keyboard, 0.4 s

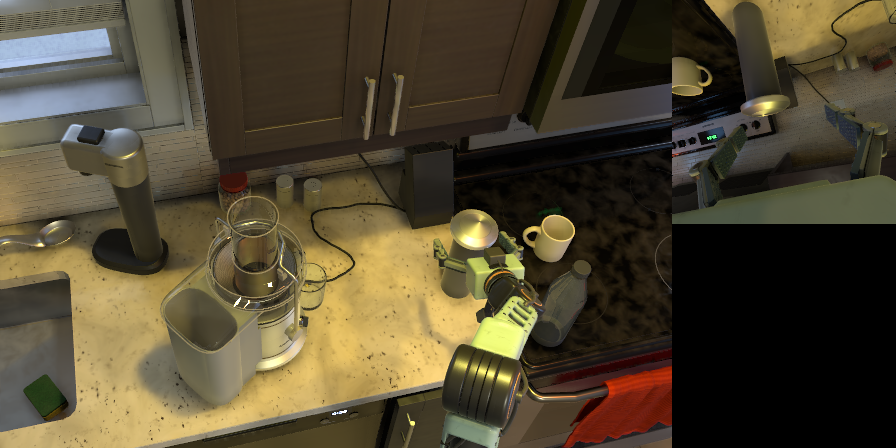R 337 1275 915, -13 47 87, -99 1 -15, 128. Base. Camera 1553, 4 80 60, 100 -5 0

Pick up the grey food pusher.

> d28 f15 w12 i1 e5 j1
